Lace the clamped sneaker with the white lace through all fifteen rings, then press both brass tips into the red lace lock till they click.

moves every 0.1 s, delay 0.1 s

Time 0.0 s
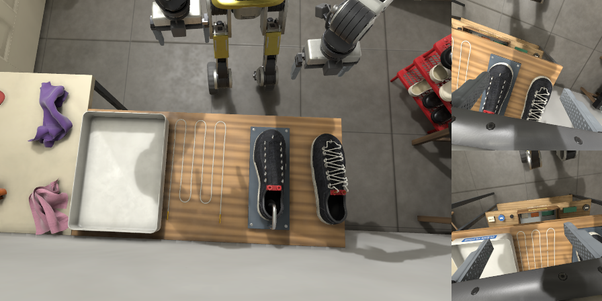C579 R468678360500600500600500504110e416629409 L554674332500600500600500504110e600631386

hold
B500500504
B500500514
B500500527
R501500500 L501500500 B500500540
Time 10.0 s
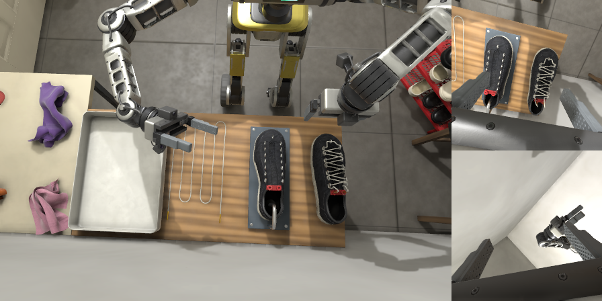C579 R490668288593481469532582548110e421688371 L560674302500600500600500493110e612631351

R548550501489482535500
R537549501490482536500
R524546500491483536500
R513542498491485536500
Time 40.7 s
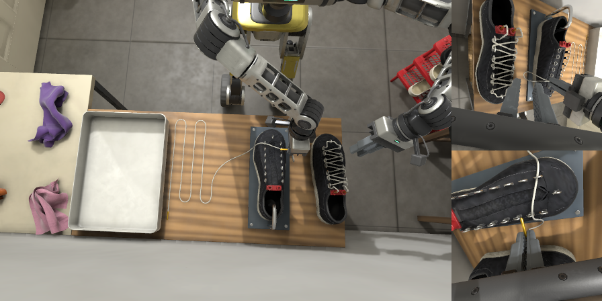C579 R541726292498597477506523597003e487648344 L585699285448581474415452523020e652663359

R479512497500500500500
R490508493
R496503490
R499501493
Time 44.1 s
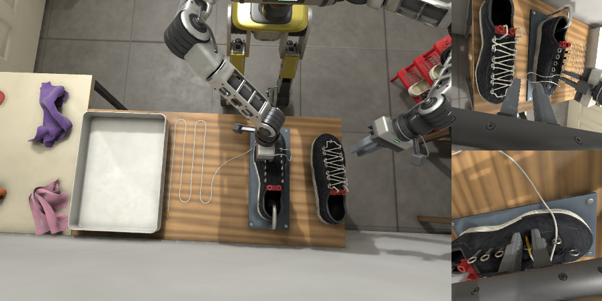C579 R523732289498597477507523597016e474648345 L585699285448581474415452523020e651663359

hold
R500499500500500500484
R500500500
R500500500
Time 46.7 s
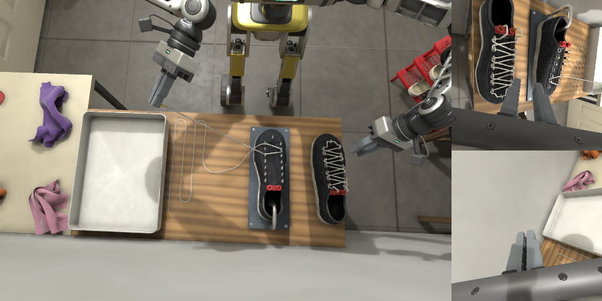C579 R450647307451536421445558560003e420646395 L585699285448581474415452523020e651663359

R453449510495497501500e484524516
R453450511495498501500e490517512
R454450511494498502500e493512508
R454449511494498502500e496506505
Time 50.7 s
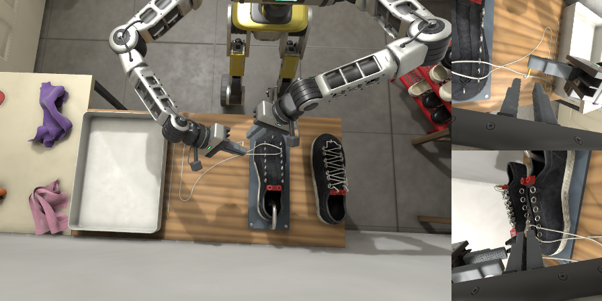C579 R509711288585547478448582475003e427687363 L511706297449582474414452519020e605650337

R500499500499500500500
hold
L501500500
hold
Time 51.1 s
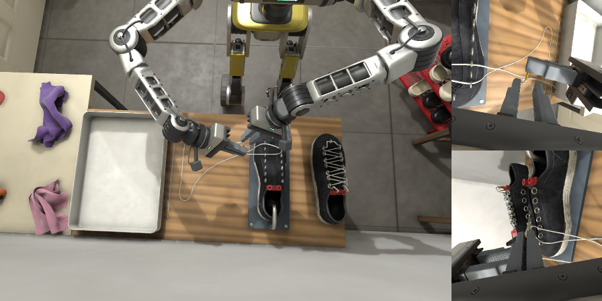C579 R509710288585547477448581474003e427687364 L510708297448581474415452519020e605651336

hold
hold
hold
hold
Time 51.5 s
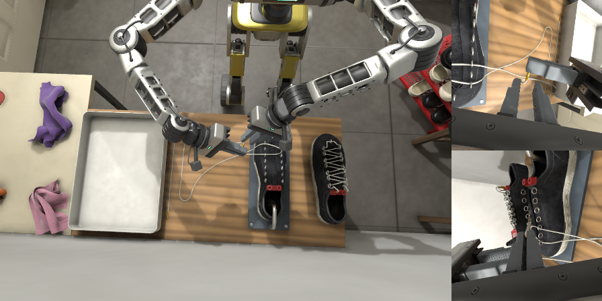C579 R509710288585547477448581474003e427687364 L510708296448581474415452519020e605651336

hold
hold
hold
hold
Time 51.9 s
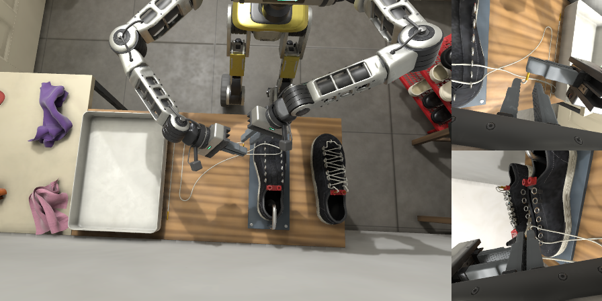C579 R509710288585547477448581474003e427687364 L510708296448581474415452519020e605651336

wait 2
L496507497500501500500
L492512495499502499500
L493511496
L496506497500500500500
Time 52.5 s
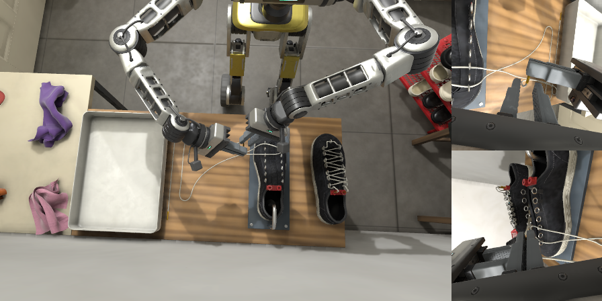C579 R509710288585547477448581474003e427687364 L508712295448582474415453521020e602653335

L499503499
hold
hold
hold
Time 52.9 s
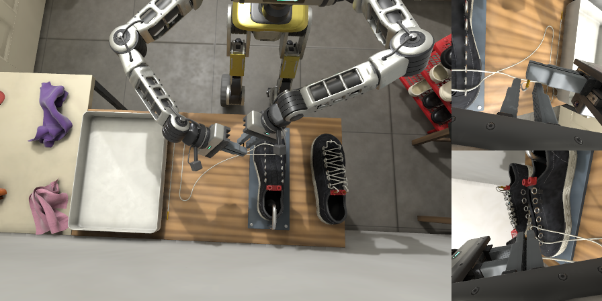C579 R509710288585547477448581474003e427687364 L507713295448582474415452520020e602654335

L500499500500500500480
hold
hold
hold
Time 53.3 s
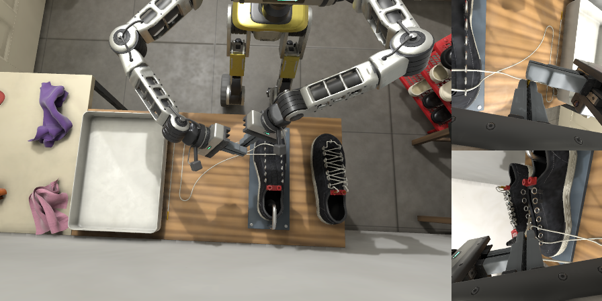C579 R509710288585547477448581474003e427687363 L507713295448582474415452521003e602654335

hold
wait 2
R500501500500500500511
hold
hold
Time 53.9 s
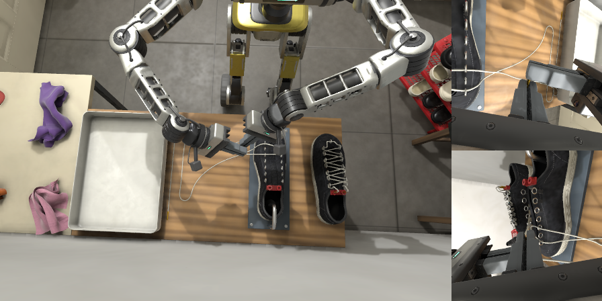C579 R509711288585547477448581474014e427687363 L507713295448582474415452521003e602654335

hold
R498498501500500500506
R482490503500501501500
R464481504500501503500 L500501500500498500500
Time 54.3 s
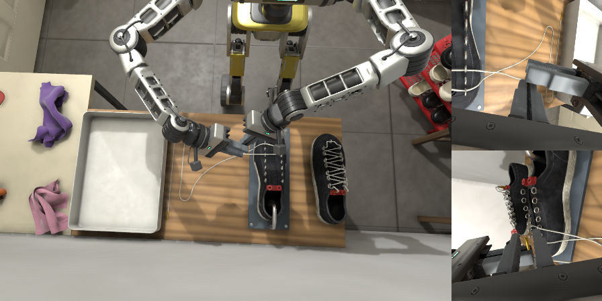C579 R508710289585547478448581474020e425687365 L507713295448582474415452520003e602654335

R454477499500503509500 L502503499504486500500
R452478493501505514500 L504506498508472501500
R458482491501505515500 L506508498510465501500
R467486492501504512500 L507508497511463501500e477481508
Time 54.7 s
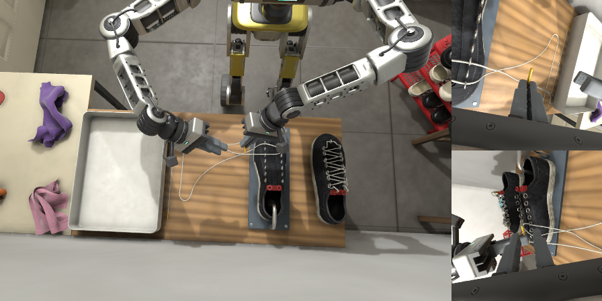C579 R488700288576560473435573478020e422679369 L508715294456584467413451492003e597648337

R482492495501503507500 L507508495511463501500
R494498498500501503500 L507508495510463501500
L507508495510463501500
L508508495511463501500
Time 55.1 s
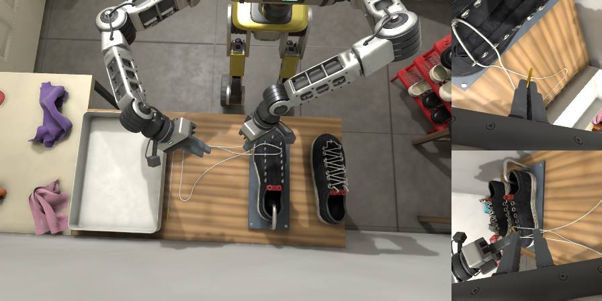C579 R481698286569567471428566481020e422676369 L512718292476589462434456440003e586644339

L509508495511464502500
L510508494510465502500
L512508494509469501500
L515508495507476500500
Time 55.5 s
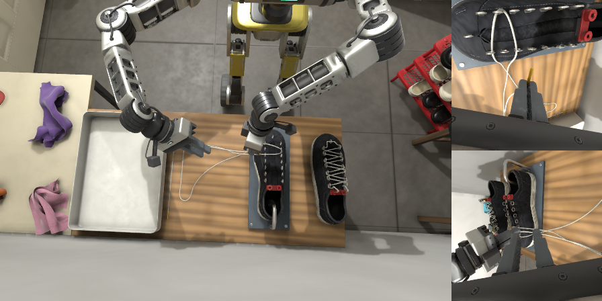C579 R481698286569567471428566481020e422676369 L516722289493595468477467408003e579647339

L524508496504486500500
L532508497
L528510496
L517512495
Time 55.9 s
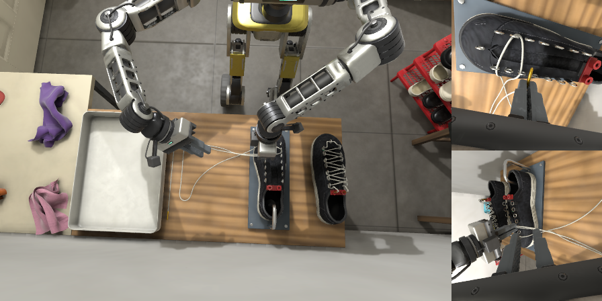C579 R481698286569567471428567481020e422676369 L527725287498596472494472404003e586647338

L507509492
L502502490
L500499493
hold
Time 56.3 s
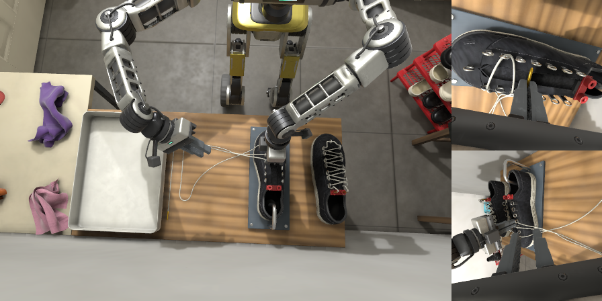C579 R481698286569567471428567481020e422676369 L530728284499596473494472404003e586649337

hold
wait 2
L500501499
L501502498
L505503498
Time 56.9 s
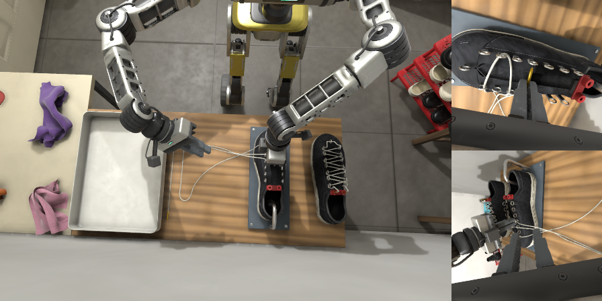C579 R481698286569567471428567481020e422676369 L530728283498596472493472404003e586650336

L509501499
L512501499
L512501499
L507502499
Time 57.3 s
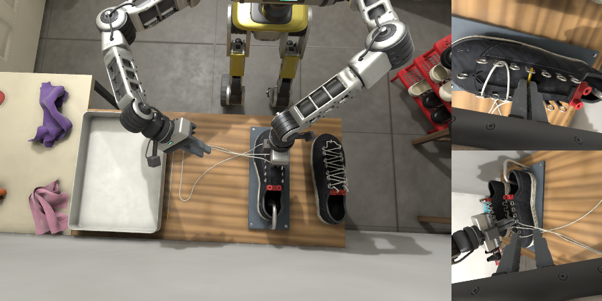C579 R481698286569567471428567481020e422676369 L534729283498596472493472404003e590649336

L502501500500500500513
L500500500
L500499500
L500498500
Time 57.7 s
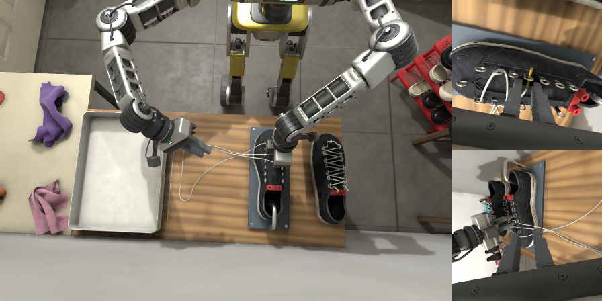C579 R481698286569567471428567481020e422676369 L535729282498596472493472404016e590649336

L500497501
L500492503
L502487504
L513490502
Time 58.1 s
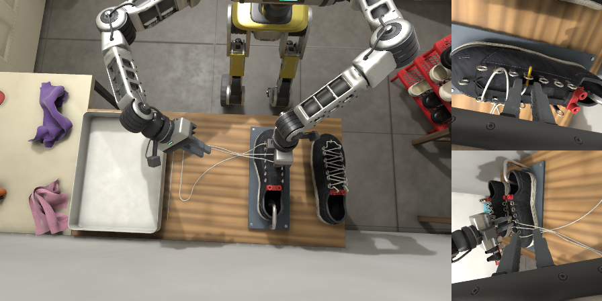C579 R481698286569567471428567481020e422676369 L535727283498596472493472404016e591647337

L523497500
L518500499
L507500500
hold
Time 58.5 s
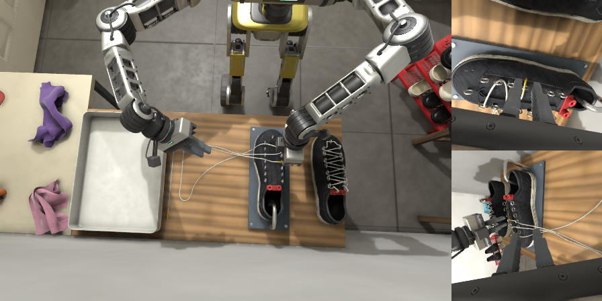C579 R481698286569567471428567481020e422676369 L542725283498596472493472404016e597645338

hold
L501505499
L501511499
L500513498
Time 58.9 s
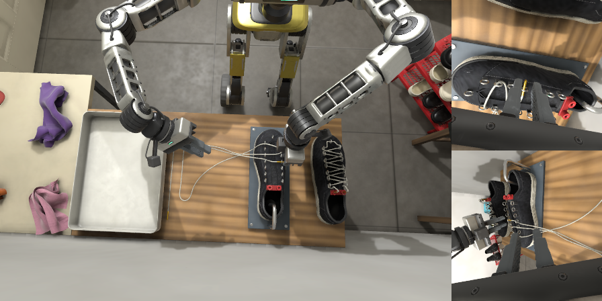C579 R481698286569567471428567481020e422676369 L542727283498596472493472404016e597646338

L500511497
L500506498
hold
hold
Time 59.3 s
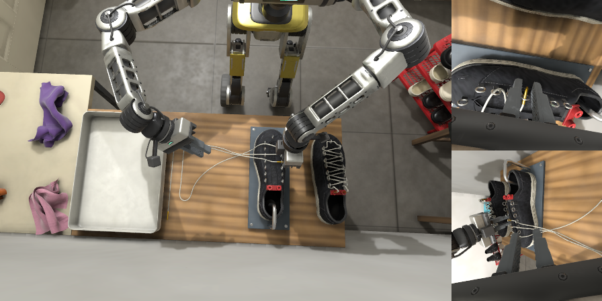C579 R481698286569567471428567481020e422676369 L542730282498596472493472404016e596648337

L500500500500500500484
hold
hold
hold
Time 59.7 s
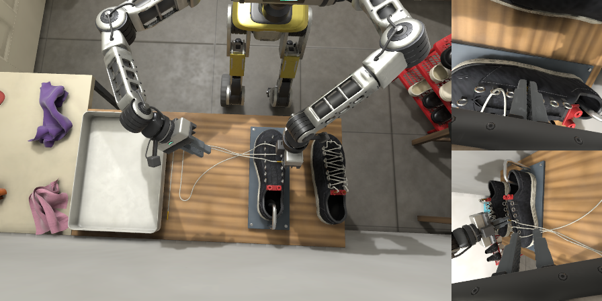C579 R481698286569567471428567481020e422676369 L542730282498596472493472404003e596648337

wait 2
R519495501 L510498499
R539490502e509490490 L520495499e514493505
R550486503501501500500 L527488499e522492507
R552485503 L529480499499502501500e533496507
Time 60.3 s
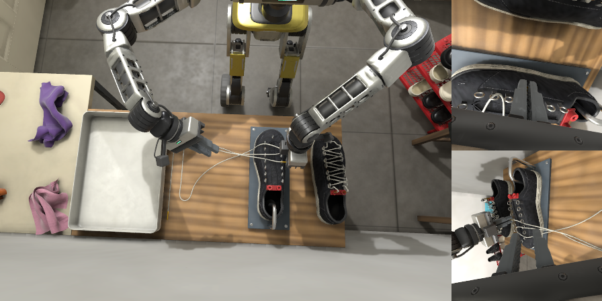C579 R492695287569567471428567481020e425673365 L548729282498596472493472404003e602646338

R553486503 L526474497494514502500e543496512
R553486503 L523472495489528502500e552504515
R553485503501501499500 L521469495486534503500e555510518
R553486503 L519469495486536504500
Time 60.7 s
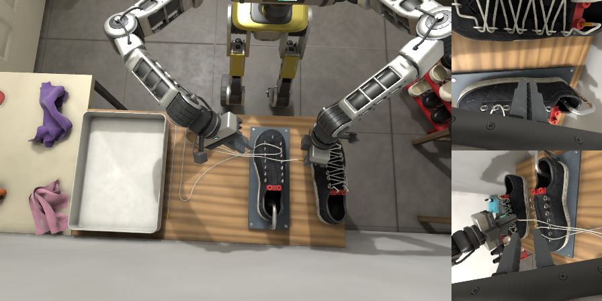C579 R515688287569567471428567483020e435667356 L559717280486592464468461414003e624647344

R553486503 L518468495485537504500
R552486502 L518469496485536503500
R553486502500501500500 L517468497485536503500
R553485503501501499500 L517468497485537503500
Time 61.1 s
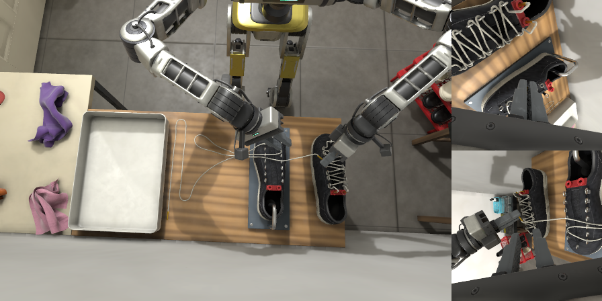C579 R539682288569567472428567484020e450660348 L567703278459581459433443452003e642656352

R552485503 L517468497485537503500
R552487502 L516468498485536503500
R549494500500501500500 L515470499486534503500
R544502498 L514474500488530503500
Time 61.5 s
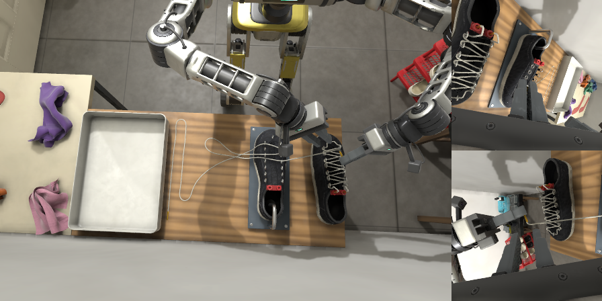C579 R562676288569567472428568485020e469655343 L575688277435571472425434506003e646663353

R534510495 L507485500492518502500
R524515493 L501496500
R512511495 L499500500499501500500
hold
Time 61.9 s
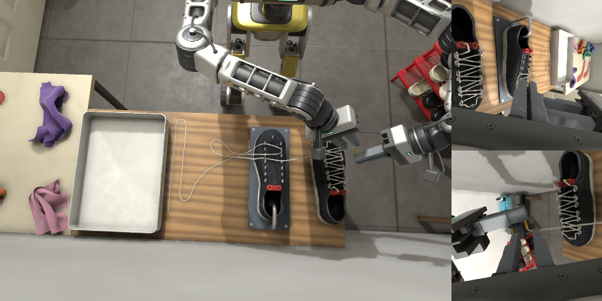C579 R576681286569567471428568486020e480657341 L577683277428566481431433528003e645664352

R500500500
hold
R501501500
R505506498
R509511497
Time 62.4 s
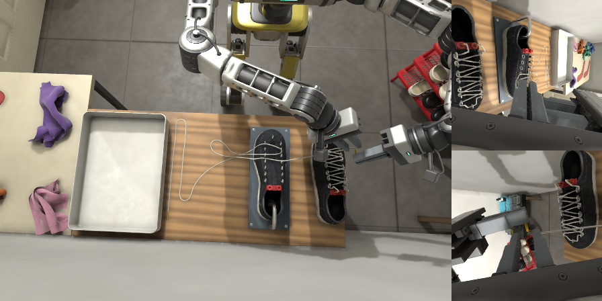C579 R577682285569567471428568486020e480658341 L577683277428566481431433529003e645664352

R508510497
R505505498
R502502499
hold
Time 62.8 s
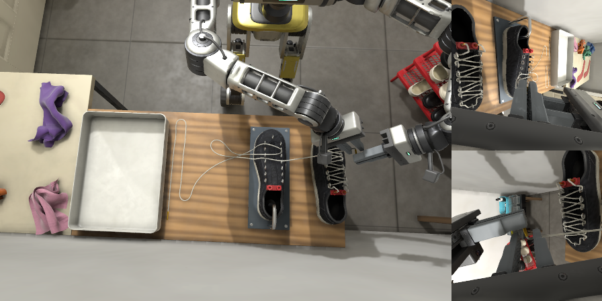C579 R580685284569567471428568486020e483659340 L577683277428566481431433529003e645664352

hold
R500500500500499500480
hold
R500500500500500500500
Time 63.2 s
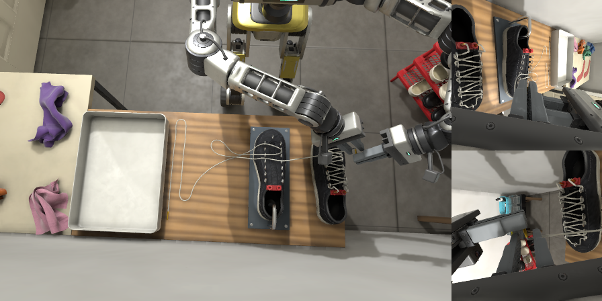C579 R580685284569567472428568485004e483659340 L577683277428566481431433529003e645664352

hold
hold
hold
hold
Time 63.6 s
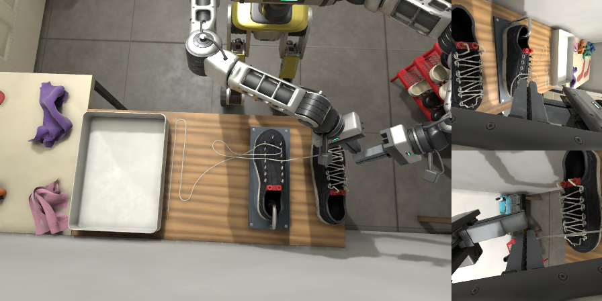C579 R580685284569567472428568485003e483659340 L577683277428566481431433529003e645664352

L500500500500500500511
hold
hold
hold
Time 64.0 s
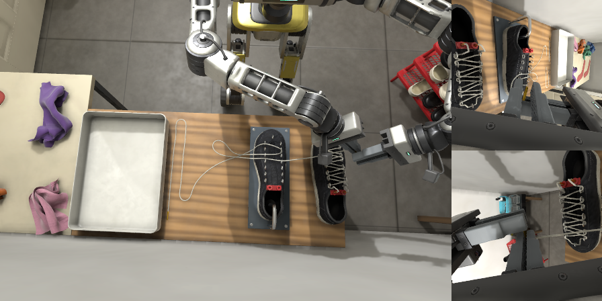C579 R580685284569567471428568485003e483659340 L577683277428566481431433529014e645664352

L502499501500500499506
L514494502500499497500
R498502500501502502500 L524493503500498495500
R489513500506510511500 L517512499500496490500e502493504
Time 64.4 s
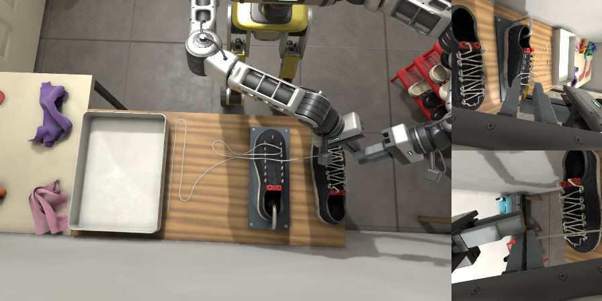C579 R580685284569567471428568486003e483659340 L581681277430568480429436528020e646663353

R479525501511520521500 L505534493500495485500
R474529500514528522500 L499536491499496486500
R474529499514533518500 L500529493499496490500
R476529498512536513500 L500516496
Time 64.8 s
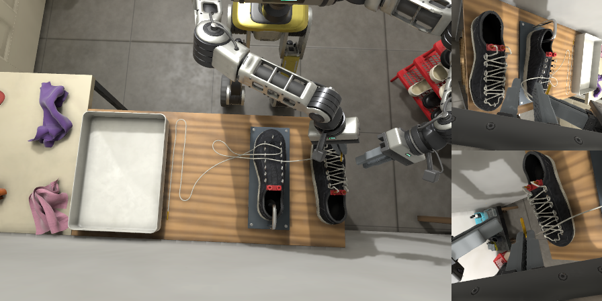C579 R571696284538587468414546523003e492652343 L584693275445580475416450524020e645662352

R477529498510537509500 L500504499500499498500
R477528498508539504500 L500500500500500499500
R477527497506540500500e508501501
R478526496504540497500
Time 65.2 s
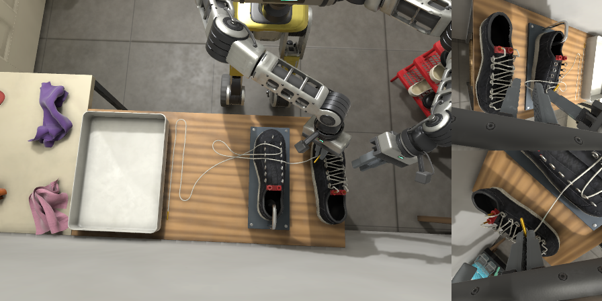C579 R560708284509594468439531573003e498652344 L584696274448582474415453523020e645662352

R479525496503539495500
R477523496502539493500
R475520495501536492500
R469516497500522494500
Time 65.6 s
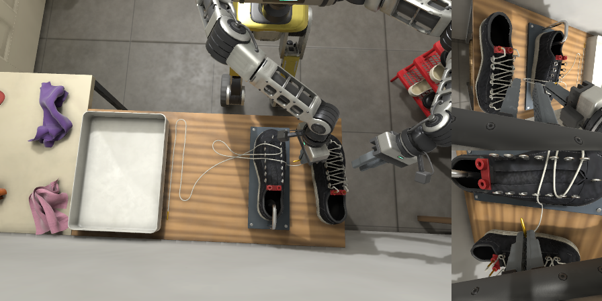C579 R550719282498595470493530595003e495653343 L584696274448582474415453523020e645662352

R464513499
R469512498
R480512496
R490508493
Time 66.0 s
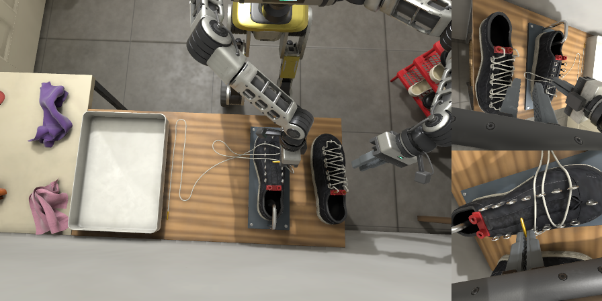C579 R536725281498595469507531595003e484652342 L584696274448582474415453523020e645663352

R497502490
R500500493
hold
hold
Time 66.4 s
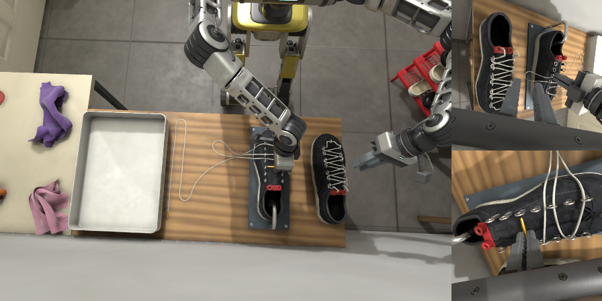C579 R535727278498595470506530595003e485654342 L584696274448582474415453523020e645662352

R500499500
hold
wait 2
R501499499
hold
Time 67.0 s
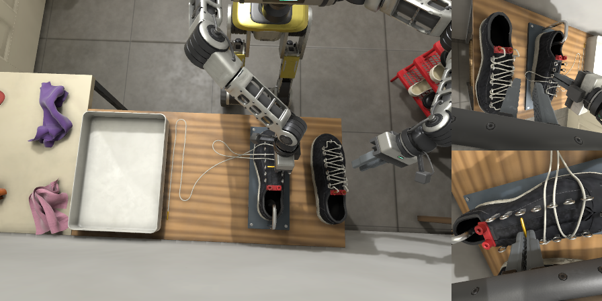C579 R535726278498595469506531595003e485654342 L584696274448582474415453523020e645662352

hold
hold
R499502500
R498504499
R494503499
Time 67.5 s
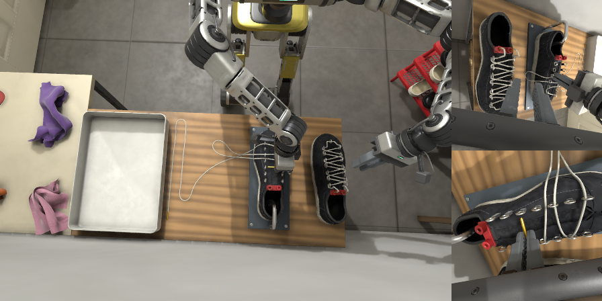C579 R535727278498595470506531595003e485655342 L584696274448582474415453523020e645662352

R491501500
R489501500
R489502500
R493501500
